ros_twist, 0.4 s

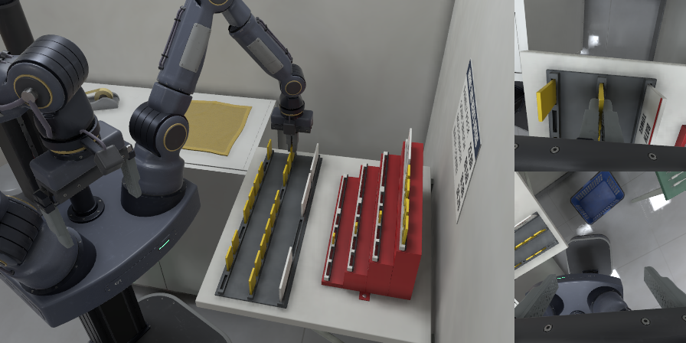R 377 -146 476, 0 0 -100, 0 -100 0, 110. L 198 546 58, 0 0 -100, 90 43 0, 4. Base. Camera 886 -371 978, -50 56 -66, 77 63 -6

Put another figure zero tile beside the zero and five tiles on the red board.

right_twist: {linear: {x: 0.000, y: -0.001, z: 0.000}, angular: {x: 0.00, y: 0.00, z: 0.00}}
right_gripper: {position: 0.110}
left_twist: {linear: {x: 0.112, y: -0.017, z: 0.111}, angular: {x: 0.00, y: 0.00, z: 0.00}}
left_gripper: {position: 0.000}
cmd_vel: {linear: {x: 0.000, y: 0.000}, angular: {z: 0.000}}
